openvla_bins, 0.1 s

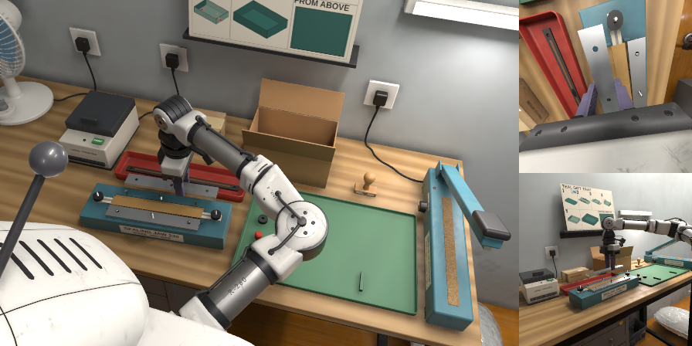R -188 30 1079, -4 68 74, -17 72 -67, 31. Base. Camera 945, 5 -67 -74

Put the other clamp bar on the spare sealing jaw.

121 130 130 129 126 127 50 128 128 128
